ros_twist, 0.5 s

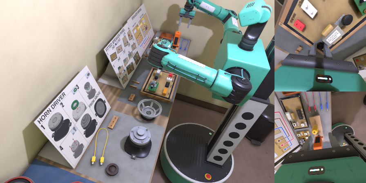R 403 -521 256, -1 0 -100, -100 -2 1, 58. L 477 -156 49, 1 0 -100, 86 50 1, 23. Base. Camera 371 1124 950, 14 -73 -67, -95 -29 12

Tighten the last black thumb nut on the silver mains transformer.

right_twist: {linear: {x: 0.000, y: 0.000, z: 0.000}, angular: {x: 0.00, y: 0.00, z: 0.00}}
right_gripper: {position: 0.058}
left_twist: {linear: {x: 0.000, y: 0.000, z: 0.042}, angular: {x: 0.00, y: 0.00, z: -0.01}}
left_gripper: {position: 0.030}
cmd_vel: {linear: {x: 0.000, y: 0.000}, angular: {z: 0.000}}
